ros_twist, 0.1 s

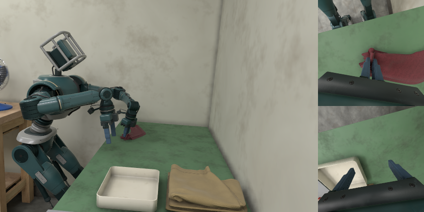R 444 -388 159, 17 1 -98, 1 100 1, 97. L 446 59 27, -21 10 -97, 48 88 -1, 7. Base. Camera 676 -1520 551, -2 98 -20, 100 3 7

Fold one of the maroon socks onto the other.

right_twist: {linear: {x: 0.000, y: 0.000, z: 0.000}, angular: {x: 0.00, y: 0.00, z: 0.00}}
right_gripper: {position: 0.097}
left_twist: {linear: {x: 0.027, y: -0.101, z: 0.000}, angular: {x: 0.00, y: -0.05, z: 0.23}}
left_gripper: {position: 0.006}
cmd_vel: {linear: {x: 0.000, y: 0.000}, angular: {z: 0.00}}
